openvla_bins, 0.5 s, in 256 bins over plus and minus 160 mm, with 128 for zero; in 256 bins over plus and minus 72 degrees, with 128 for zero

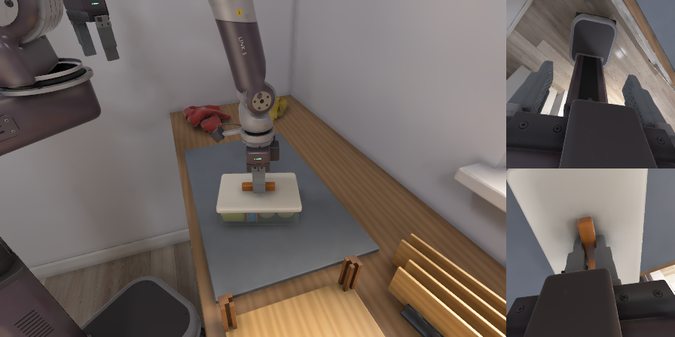R 14 39 646, 4 81 58, -1 59 -81, 15. L -389 -295 682, 3 81 58, 82 31 -47, 94. Base. Camera 494, -3 -81 -58

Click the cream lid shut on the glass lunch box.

128 128 128 128 128 128 77 128 128 128 128 128 128 255 128 128 128
